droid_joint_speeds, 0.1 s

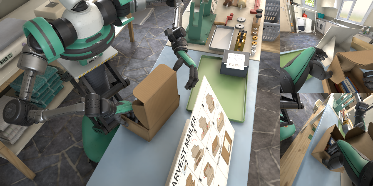R joints 48 50 -37 109 -90 77 115, 472 -136 50, 26 6 -96, -20 98 1, 4, tips 16 34 124, 21 54 125, 5 53 125, -12 54 121, -27 53 108. L joints 92 69 -91 122 47 -27 101, 539 98 143, 18 -76 -63, -98 -14 -11, 51, tips 14 -17 124, 21 -84 125, 4 -81 125, -13 -84 122, -27 -89 109. Torso joints 224. Base. Camera 938 -422 784, -54 42 -73, 68 72 -9

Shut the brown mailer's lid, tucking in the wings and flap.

[0.00, 0.00, 0.00, 0.00, 0.00, 0.00, 0.00, 1.00, 0.000, 0.000, 0.000, 0.000, 0.000, 0.000, 0.000, 0.000, 0.000, 0.000, 0.000, 0.000, 0.000, 0.000, 0.000, -0.19, -0.02, 0.12, -0.01, -0.24, 0.22, 0.30, 0.66, 0.002, -0.021, 0.000, 0.000, 0.042, 0.001, 0.000, 0.039, 0.000, 0.000, 0.035, 0.000, 0.003, 0.035, 0.002, 0.000, 0.000, 0.000, 0.00]
